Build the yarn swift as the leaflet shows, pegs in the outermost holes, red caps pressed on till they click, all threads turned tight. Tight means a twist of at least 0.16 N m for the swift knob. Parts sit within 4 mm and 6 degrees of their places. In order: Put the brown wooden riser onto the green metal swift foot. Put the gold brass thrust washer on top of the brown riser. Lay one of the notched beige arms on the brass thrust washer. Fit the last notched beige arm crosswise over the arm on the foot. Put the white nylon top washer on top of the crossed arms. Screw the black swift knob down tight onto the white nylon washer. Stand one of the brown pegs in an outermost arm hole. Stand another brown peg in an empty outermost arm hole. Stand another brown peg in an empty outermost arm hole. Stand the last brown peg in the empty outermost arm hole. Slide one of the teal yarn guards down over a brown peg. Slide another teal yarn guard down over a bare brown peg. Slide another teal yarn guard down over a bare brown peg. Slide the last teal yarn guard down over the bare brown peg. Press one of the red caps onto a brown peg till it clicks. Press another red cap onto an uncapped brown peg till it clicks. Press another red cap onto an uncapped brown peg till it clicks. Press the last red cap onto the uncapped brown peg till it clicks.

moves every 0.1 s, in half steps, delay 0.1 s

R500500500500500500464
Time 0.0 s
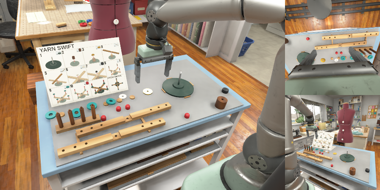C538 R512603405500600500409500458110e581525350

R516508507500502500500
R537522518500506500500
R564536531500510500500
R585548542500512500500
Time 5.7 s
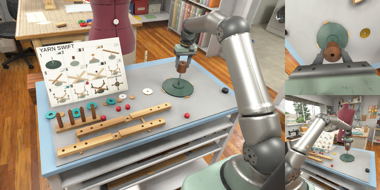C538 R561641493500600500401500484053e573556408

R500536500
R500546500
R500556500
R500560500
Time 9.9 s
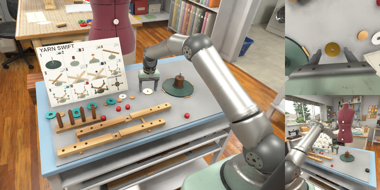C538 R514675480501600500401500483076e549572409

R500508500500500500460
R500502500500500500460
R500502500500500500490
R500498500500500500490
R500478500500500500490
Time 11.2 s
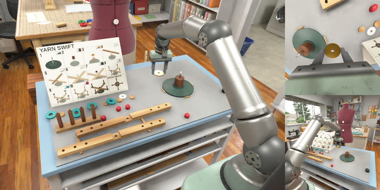C538 R530645485500600500401500483055e559559404

R573488521
R585494525
R600496530
R587504526
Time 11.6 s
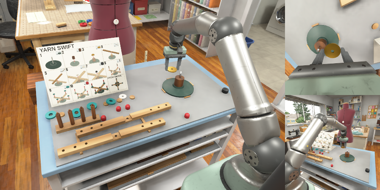C538 R549642490500600500401500483055e567557406

R560514517
R529512508
R510504503
hold
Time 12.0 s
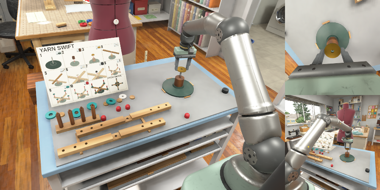C538 R561644494500600500401500483055e574557409

hold
R499510498
R497522499e490506502
R498528501
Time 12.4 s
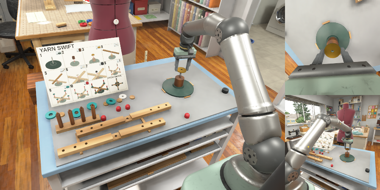C538 R561646493500600500401500483055e574558409

R498530501
R502534499
R500540500
R500532500
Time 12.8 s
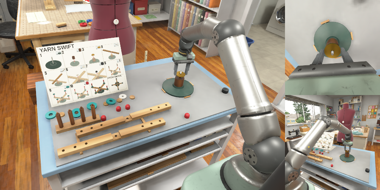C538 R560654493500600500401500483055e572560410

R500520500
hold
R500502500
hold
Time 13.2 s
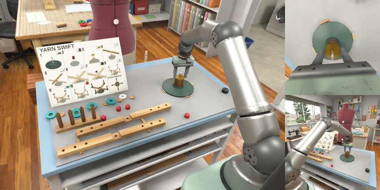C538 R560657493500600500401500483055e572562412

hold
R500500500500500500517
hold
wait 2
R500488500500498500500
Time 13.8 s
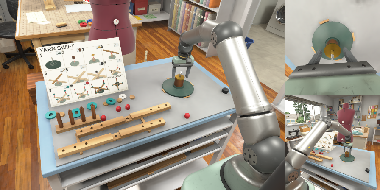C538 R560657493500600500401500483072e572562412

R500464500500494500500
R497444497500482500500
R490434491500468500500
R474442472500456500500
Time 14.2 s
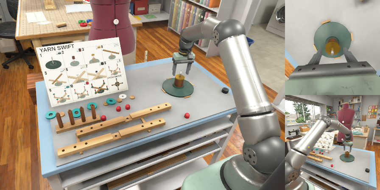C538 R560650493500600500403500476072e573559410

R449458447500442500500
R432480432500438500500
R430502431500446500500
R439514438498456501500
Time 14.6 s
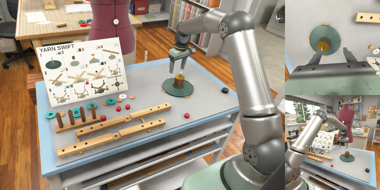C538 R550641483500600501420500439072e572550401

R447518448498466501500
R446522444500466500480
R432528430500458500500
R422532421500452500500
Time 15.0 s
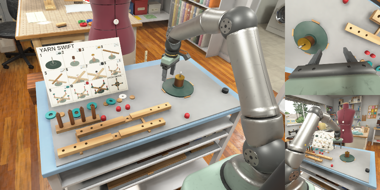C538 R537645470500600500443500418070e570546395

R418534418500450500500
R417534414500448500500
R415534415498448501500
R415534415498448501500
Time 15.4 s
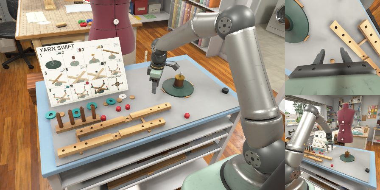C538 R519652451500600501478501402052e564544390

R418536416500448500500
R418534416500448500500
R418534418500450500500
R429530429500456500500
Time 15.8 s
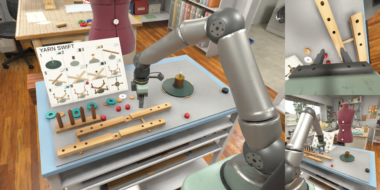C538 R500660433500600500519500402052e556546388

R446522446500468500500
R468512467498480501500
R486504486
R497500499
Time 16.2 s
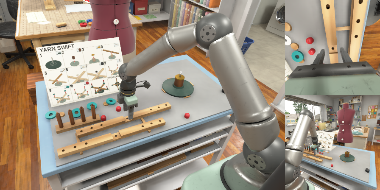C538 R488665420500600500544500410052e549549387

hold
hold
R503524501
R503546501503500501500
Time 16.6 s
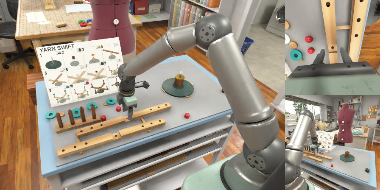C538 R488666420500600499544500410052e549550387

R500540500
R500522500500500500460
R501510502500500500460
R500504500500500500460
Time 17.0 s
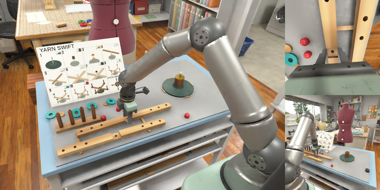C538 R488673420500600500544500410033e547553389

R500502500
R500498500
R500480500
R501454502
R504432505
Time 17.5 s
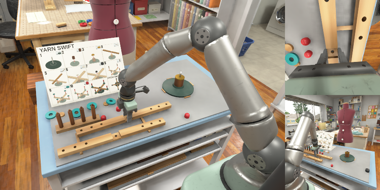C538 R488670420500600500544500410034e547552389

R511420511
R525414527
R543414543500502500500
R560430560
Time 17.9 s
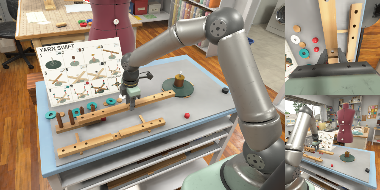C538 R492653425500600500544501410034e555545385

R571448571
R576468578
R578480579500502500500
R579490581
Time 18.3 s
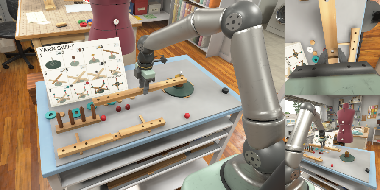C538 R508643440499600500543500410034e566541385

R582494582
R582498582
R580496583
R580496583500502500500
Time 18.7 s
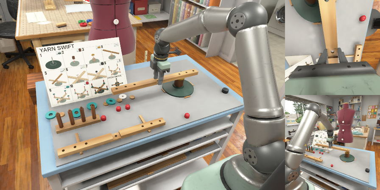C538 R526641459499600500543500410034e573542392

R580498583
R582498582
R581500580502502499500
R581502580
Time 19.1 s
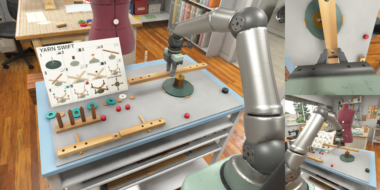C538 R544641477499600500542500409034e580548400

R575506576
R558512561
R539516540
R521510520
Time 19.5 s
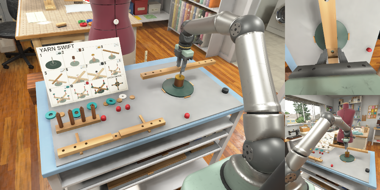C538 R559643492499600500541500409034e586556409

R507502506500502500500
hold
hold
R499508498
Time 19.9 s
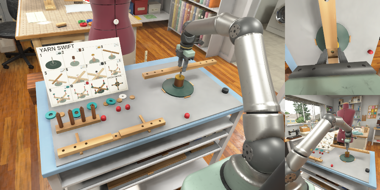C538 R561644494499600500541500409034e586558411

R497518499
R498524501499500498500
R500522500
R500520500
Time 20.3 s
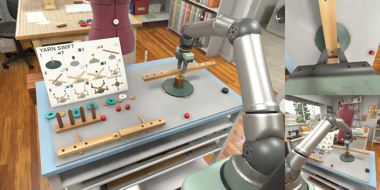C538 R560648494500600500541500409034e586559412

R500522500
R500522500
R500522500
R499518498
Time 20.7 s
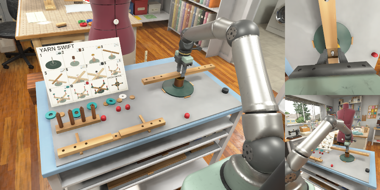C538 R560654494500600500541500409034e586561414

R500514500
hold
hold
R500502500500502500518
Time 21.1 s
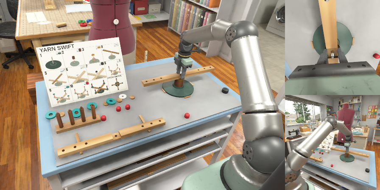C538 R560656494500600500541500409034e586562414

hold
R499500498500500500500
R499500498
R500494500
